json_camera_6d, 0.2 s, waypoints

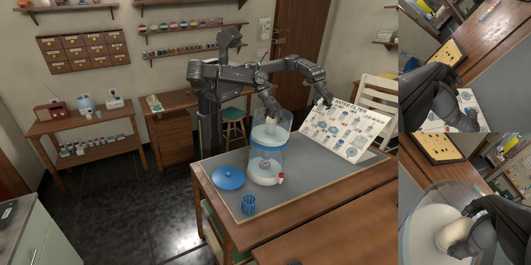R 351 -61 946, 5 85 52, 57 40 -72, 58, tips 12 3 104, 20 74 105, 6 75 105, -8 34 54, -18 33 48. L 694 -140 1124, 6 86 51, -38 -45 80, 34, tips 13 -7 93, 13 -71 93, 5 -37 62, -8 -34 56, -18 -33 50. Base. Camera 1570, -7 -85 -52
{"right": {"position": [0.351, -0.061, 0.946], "rotation": [0.823, -0.328, 0.463, 0.565, 0.404, -0.719], "gripper": 0.058, "thumb": [0.012, 0.003, 0.104], "index": [0.020, 0.074, 0.105], "middle": [0.006, 0.075, 0.105], "ring": [-0.008, 0.034, 0.054], "little": [-0.018, 0.033, 0.048]}, "left": {"position": [0.694, -0.140, 1.124], "rotation": [-0.921, 0.247, -0.301, -0.385, -0.454, 0.804], "gripper": 0.034, "thumb": [0.013, -0.007, 0.093], "index": [0.013, -0.071, 0.093], "middle": [0.005, -0.037, 0.062], "ring": [-0.008, -0.034, 0.056], "little": [-0.018, -0.033, 0.050]}, "base": [0.000, 0.000, 0.000]}

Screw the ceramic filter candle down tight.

{"right": {"position": [0.350, -0.062, 0.946], "rotation": [0.354, -0.499, 0.791, 0.933, 0.133, -0.334], "gripper": 0.057, "thumb": [0.012, 0.004, 0.104], "index": [0.020, 0.074, 0.105], "middle": [0.006, 0.075, 0.105], "ring": [-0.008, 0.034, 0.055], "little": [-0.018, 0.033, 0.050]}, "left": {"position": [0.694, -0.140, 1.124], "rotation": [-0.921, 0.247, -0.301, -0.385, -0.454, 0.804], "gripper": 0.034, "thumb": [0.013, -0.007, 0.093], "index": [0.013, -0.072, 0.093], "middle": [0.005, -0.037, 0.062], "ring": [-0.008, -0.034, 0.055], "little": [-0.018, -0.032, 0.050]}, "base": [0.000, 0.000, -0.001]}
